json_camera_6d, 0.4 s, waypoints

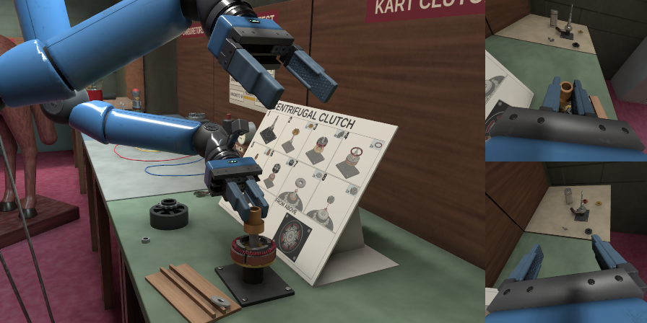R 66 -83 486, 57 69 -45, -72 17 -67, 90. L 18 81 707, 38 55 -74, -91 10 -40, 23. Base. Camera 1234, 2 -97 -25
{"right": {"position": [0.066, -0.083, 0.486], "rotation": [0.390, -0.706, -0.591, -0.722, 0.165, -0.672], "gripper": 0.090}, "left": {"position": [0.018, 0.081, 0.707], "rotation": [0.150, -0.827, -0.541, -0.912, 0.095, -0.399], "gripper": 0.023}, "base": [0.000, 0.000, 0.000]}

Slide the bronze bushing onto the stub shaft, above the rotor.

{"right": {"position": [0.065, -0.083, 0.487], "rotation": [0.396, -0.705, -0.589, -0.723, 0.156, -0.673], "gripper": 0.090}, "left": {"position": [0.018, 0.104, 0.714], "rotation": [0.156, -0.830, -0.535, -0.911, 0.089, -0.403], "gripper": 0.019}, "base": [0.000, 0.000, 0.000]}
